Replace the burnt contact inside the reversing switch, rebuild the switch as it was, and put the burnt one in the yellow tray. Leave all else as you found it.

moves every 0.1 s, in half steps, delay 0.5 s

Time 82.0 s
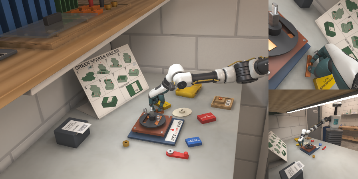C526 R516680561500600500402500518006t515532624i516560626m507545562r489542556l478542551e620631546

Rm499500502r500500502l500500502
Rm500500502
R503492499m500500502r500500502
R501474498t500501500m500500502l501500501
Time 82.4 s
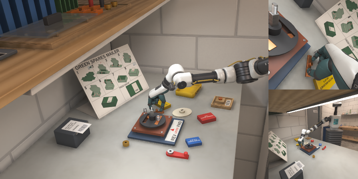C526 R516680561500600500402500518016t515525624i515569626m507543570r490541563l478540557e620631546

R501450494502498501500m500500502r500499501
R502422479507482499500
R502408461512462499500
R502408443518444500500
R503414429521432502500
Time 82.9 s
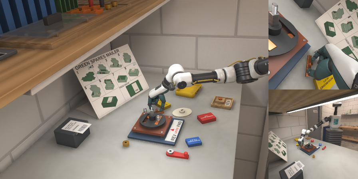C526 R516680561500600500402500518016t515525624i515569626m506544572r490541565l478539559e620630547

R504428423522426505500
R504440423523424507500
R504456426521424511500
R504466426518424514500
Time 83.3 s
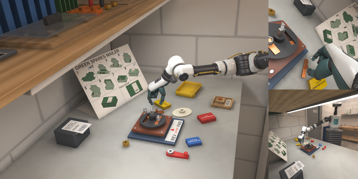C526 R516664556499600506400499500015t515526624i515569626m506543574r490540566l479539559e621619554

R505484433515430514500
R506502440512436515500
R506526449509446514500
R503544459505458512500
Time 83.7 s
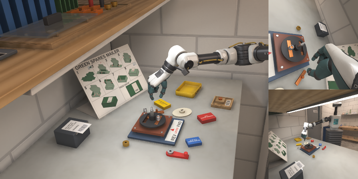C526 R516650539485597521417500444015t515526624i515569626m506543574r490540566l479539559e620611557

R502554474504474506500
R501552485503486504500
R501532494
hold
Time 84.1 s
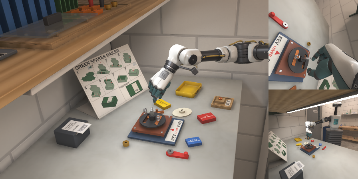C526 R516650527466592519451500413015t515526624i515569626m506543574r490540566l479539559e620613556

R503498499500500500500
hold
hold
hold
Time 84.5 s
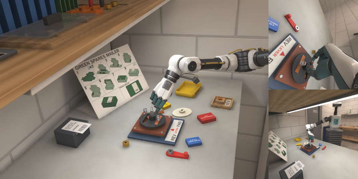C526 R516660523461591516463500407015t515526624i515569626m506543574r490540566l479539559e620622552

hold
R499496497
hold
hold
